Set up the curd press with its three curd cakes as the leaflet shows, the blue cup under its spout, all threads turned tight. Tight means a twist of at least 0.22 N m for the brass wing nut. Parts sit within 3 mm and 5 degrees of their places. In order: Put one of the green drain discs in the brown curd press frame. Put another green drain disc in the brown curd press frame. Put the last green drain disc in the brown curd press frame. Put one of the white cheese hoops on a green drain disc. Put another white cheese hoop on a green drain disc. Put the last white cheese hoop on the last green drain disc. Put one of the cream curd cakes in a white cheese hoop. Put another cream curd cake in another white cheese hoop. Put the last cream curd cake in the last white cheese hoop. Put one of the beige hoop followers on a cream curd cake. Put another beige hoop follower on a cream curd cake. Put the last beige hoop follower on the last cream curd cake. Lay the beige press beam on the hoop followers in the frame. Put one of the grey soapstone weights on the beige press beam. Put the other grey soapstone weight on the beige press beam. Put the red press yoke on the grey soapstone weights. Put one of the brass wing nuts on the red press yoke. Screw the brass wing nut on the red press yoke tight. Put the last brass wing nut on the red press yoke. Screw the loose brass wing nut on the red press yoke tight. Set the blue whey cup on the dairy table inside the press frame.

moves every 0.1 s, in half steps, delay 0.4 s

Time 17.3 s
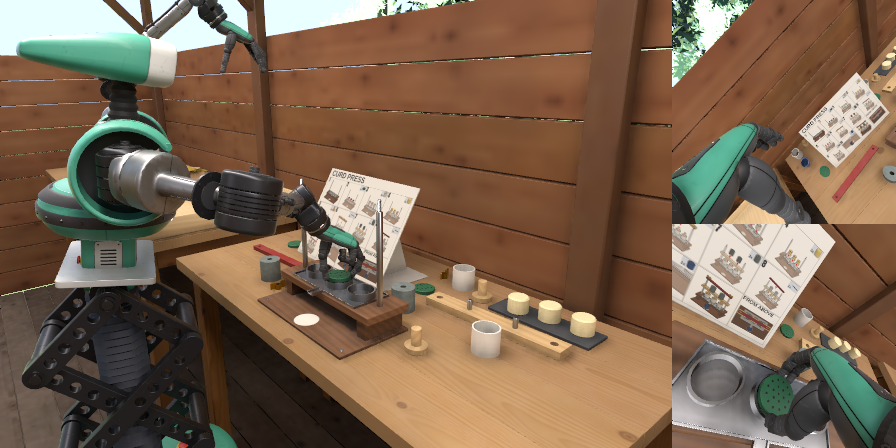C516 R500611528501600501591499542053t516511625i524579626m506578625r490543556l478542551e466545433 L432491626501600499407500463096t515512623i521394624m504394625r487393622l472396602e341492626

Rt499495500r500498506l501498505
Rt499498500r500499504l501499504
Rr500499507
Rl500500502
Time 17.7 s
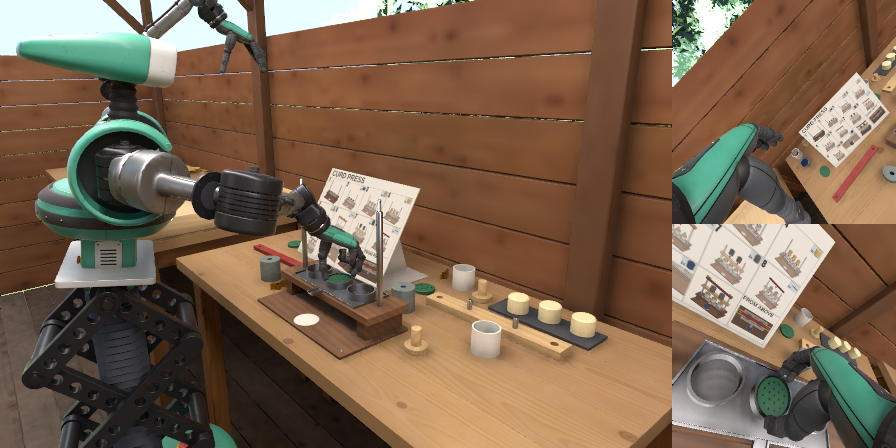C516 R500611528501600501591499542061t516507625i524584626m506583625r490542556l478541551e466545433 L432491626501600499407500463096t515512623i521394624m504394625r487393622l472396602e341492626

Rr500499503
Rr500500502l500500502
R500494500
R506476502l500500502e502482502
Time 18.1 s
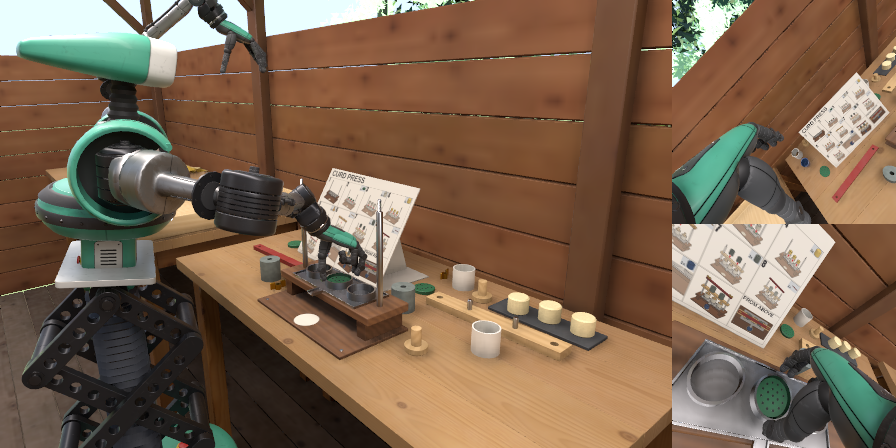C516 R500611528501600501591499542070t515504625i524589626m506589625r490541563l479540556e466545433 L432491626501600499407500463096t515512623i521394624m504394625r487393622l472396602e341492626

R516456505e502478502
R543456513498498498500e509482513
R572470523496496498500l501500501e518488531
R594492532494494496500e528492552
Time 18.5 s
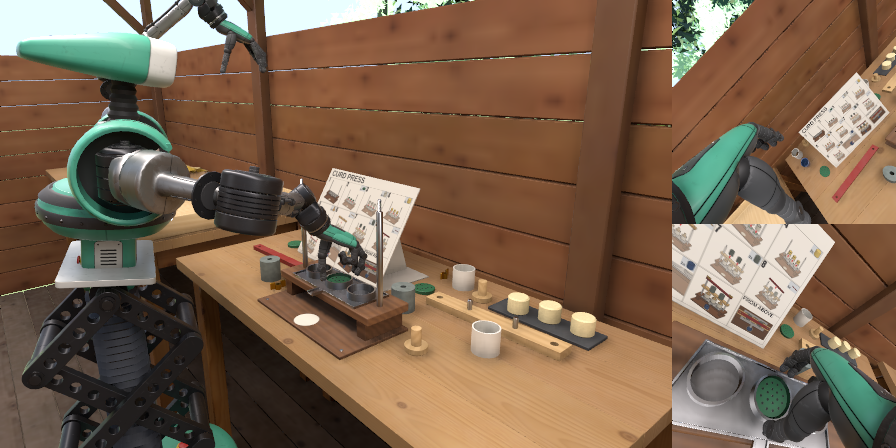C516 R500610528501600501591499542070t515504625i524589626m506589625r490540566l478539558e466544433 L432491626501600499407500463096t515512623i521394624m504394625r487393622l472396602e341492626

R603508537492492495500
R603520543490490495500
R597526548490490495500
R592532554491492493500
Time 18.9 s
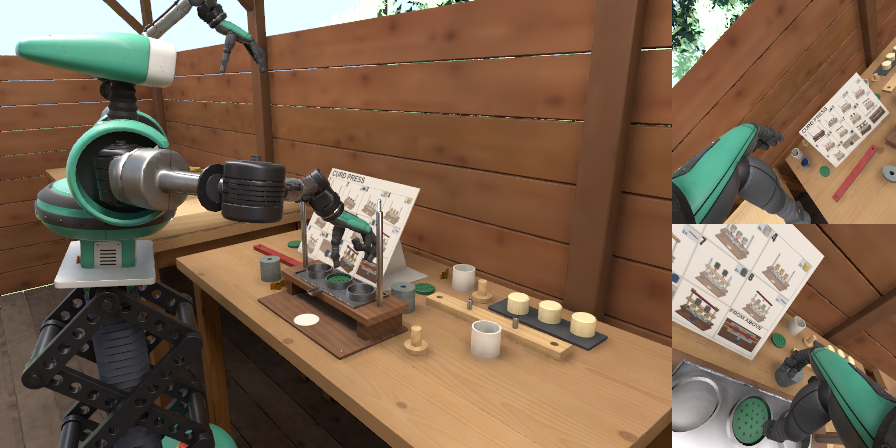C516 R513603532502600498590499544070t515504625i524589626m506589625r490540566l479539559e469541439 L432491626501600499407500463096t515512623i521394624m504394625r487393622l472396602e341492626

R590538556495494492500
R590540554498496494500
R585538546
R570536533
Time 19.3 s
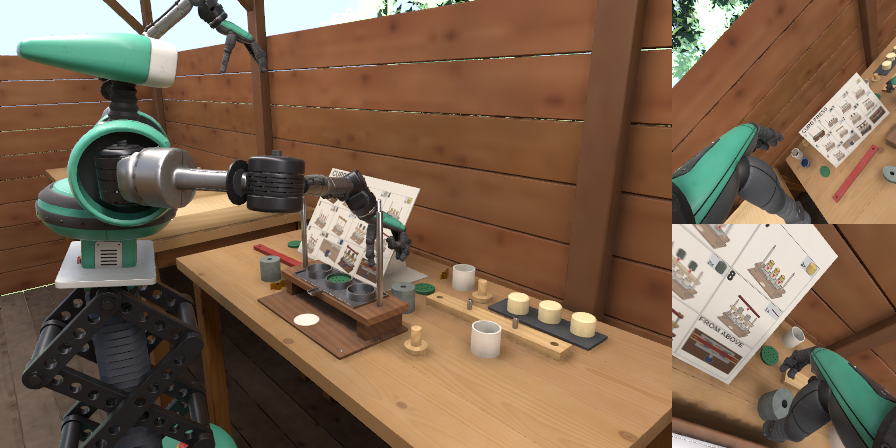C516 R533609541505600491587500550070t515504625i524589626m506589625r490540566l479539560e475543456 L432491626501600499407500463096t515512623i521394624m504394625r487393622l472396602e341492626

R551532521
R527520508
R510508503
hold
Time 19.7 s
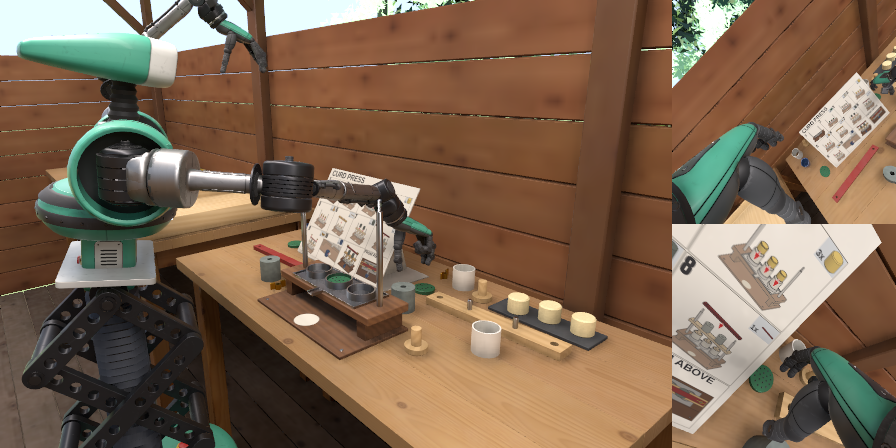C516 R550616550506599490586500551070t515504625i524589626m506589625r490540566l479539560e476549475 L432491626501600499407500463096t515512623i521394624m504394625r487393622l472396602e341492626

hold
hold
hold
R503520512
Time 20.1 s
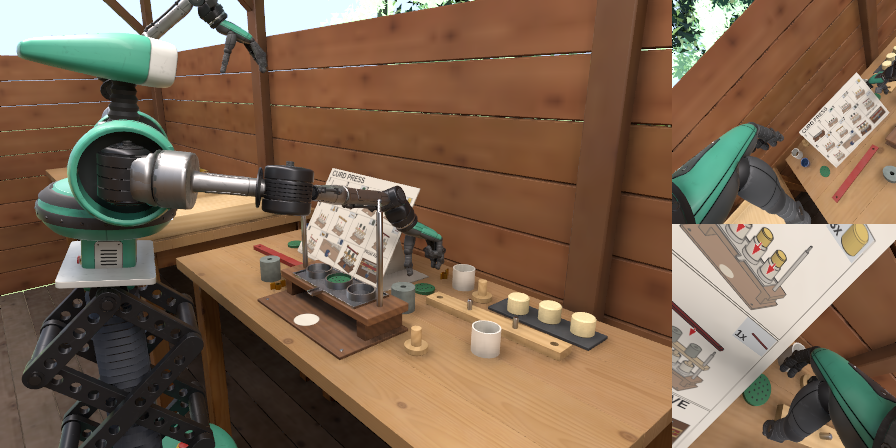C516 R553619552506599490586500551070t515504625i524589626m506589625r490540566l479539560e476551480 L432491626501600499407500463096t515512623i521394624m504394625r487393622l472396602e341492626

R507540522
R506554524
R505554514
R502546504
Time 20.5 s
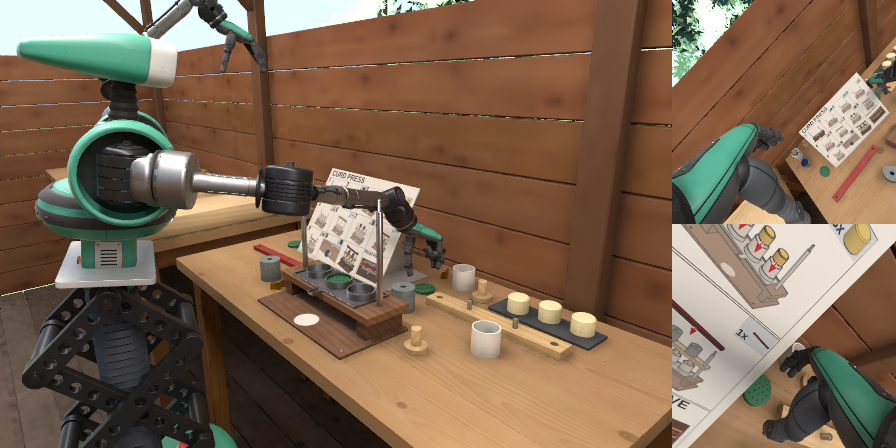C516 R554620552507599490586499551070t515504625i524589626m506589625r490540566l479539560e475552482 L432491626501600499407500463096t515512623i521394624m504394625r487393622l472396602e341492626

R500534500
R500518500
hold
hold
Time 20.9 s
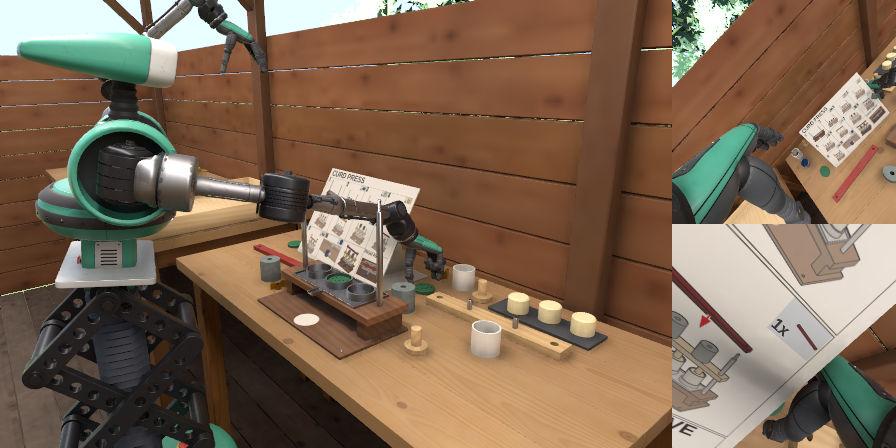C516 R554630555506599490586500551070t515504625i524589626m506589625r490540566l479539560e473557490 L432491626501600499407500463096t515512623i521394624m504394625r487393622l472396602e341492626

hold
R500478498
R500456498
R498440494
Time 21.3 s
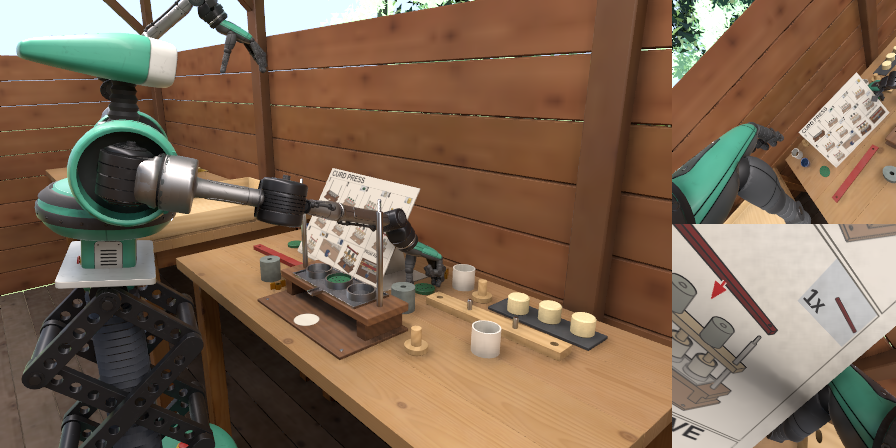C516 R554634555506599490586500551070t515504625i524589626m506589625r490540566l479539560e471560492 L432491626501600499407500463096t515512623i521394624m504394625r487393622l472396602e341492626

R495442488
R493452480
R491468479
R493484484
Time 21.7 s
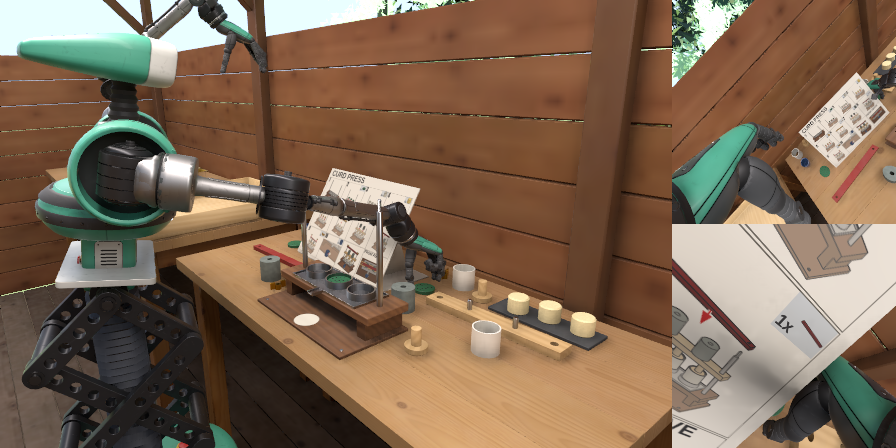C516 R555628555507599490586499551070t515504625i524589626m506589625r490540566l479539560e473557490 L432491626501600499407500463096t515512623i521394624m504394625r487393622l472396602e341492626

hold
hold
hold
R505520512
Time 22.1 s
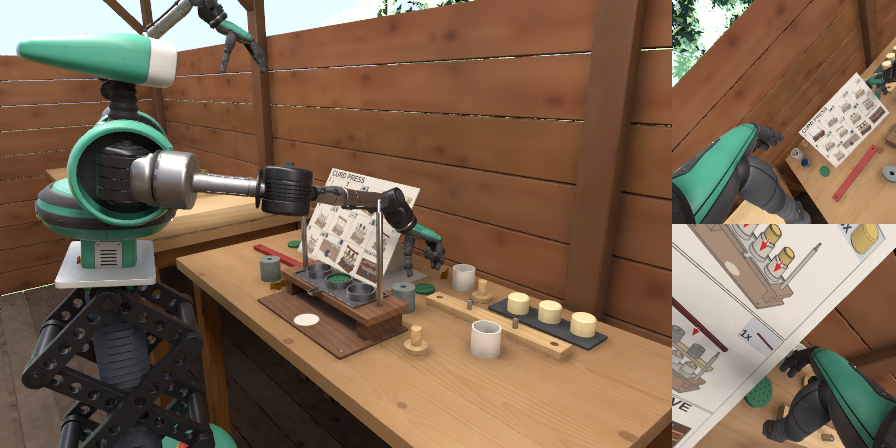C516 R553619551507599490586499551070t515504625i524589626m506589625r490540566l479539560e476551480 L432491626501600499407500463096t515512623i521394624m504394625r487393622l472396602e341492626

R509540521
R507556522
R505556514
R502546506
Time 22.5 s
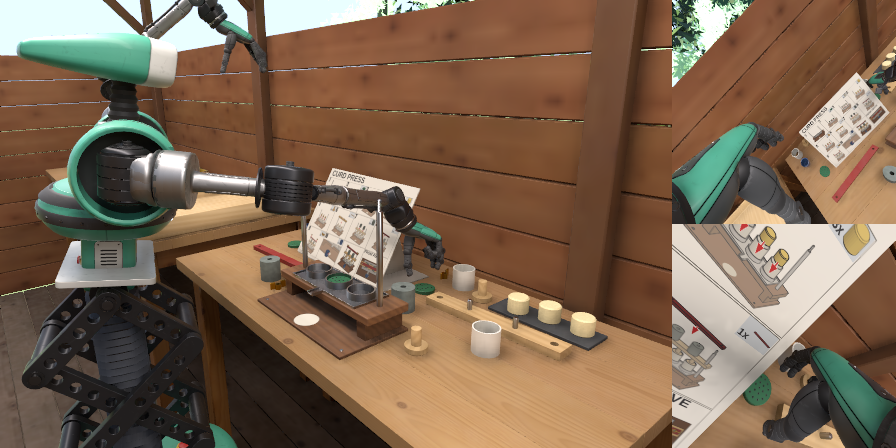C516 R553620552507599490586499551070t515504625i524589626m506589625r490540566l479539560e476552481 L432491626501600499407500463096t515512623i521394624m504394625r487393622l472396602e341492626

R502532502
R500518500
hold
hold
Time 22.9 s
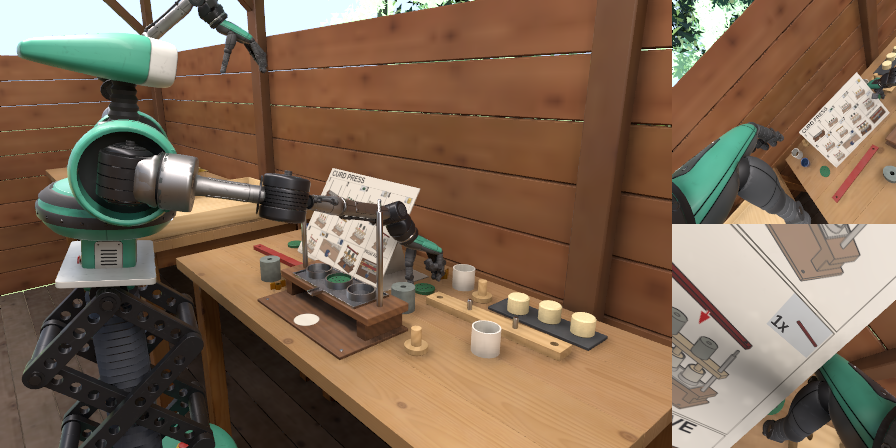C516 R554630555506599490586500551070t515504625i524589626m506589625r490540566l479539560e473557489 L432491626501600499407500463096t515512623i521394624m504394625r487393622l472396602e341492626

hold
R500478498
R500456498
R500440494
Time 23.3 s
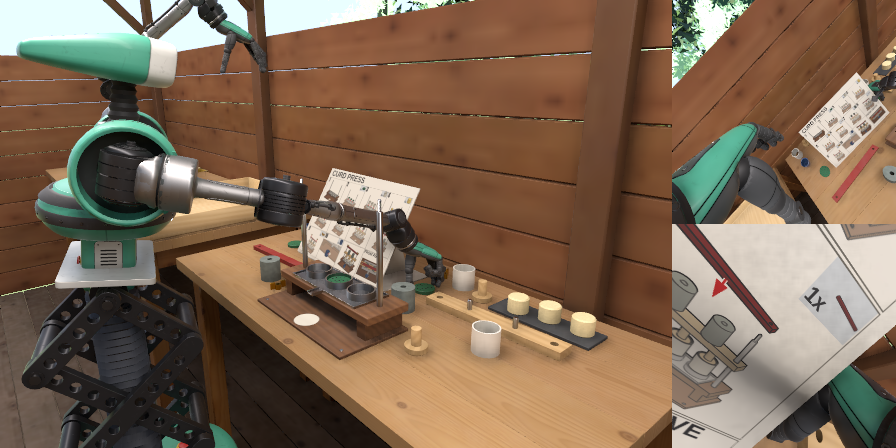C516 R554634555506599490586500551070t515504625i524589626m506589625r490540566l479539560e471560492 L432491626501600499407500463096t515512623i521394624m504394625r487393622l472396602e341492626

R495440488
R493452480
R491468479
R493486484
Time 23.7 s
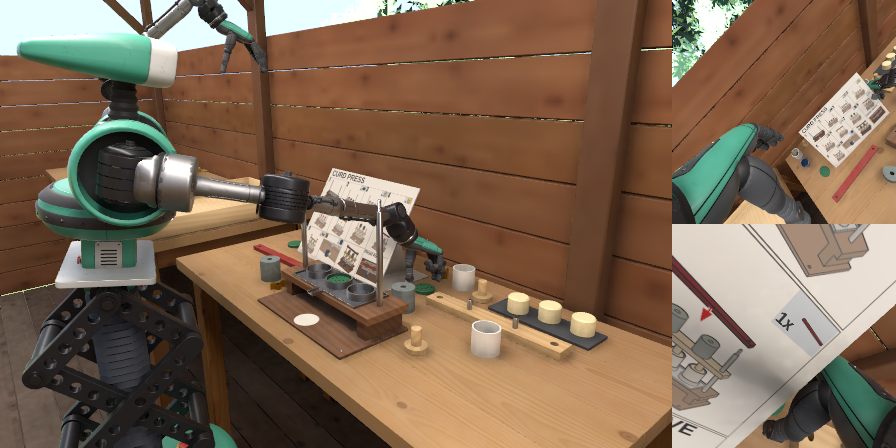C516 R555628555507599490586499551070t515504625i524589626m506589625r490540566l479539560e473557490 L432491626501600499407500463096t515512623i521394624m504394625r487393622l472396602e341492626

hold
hold
hold
R505518514
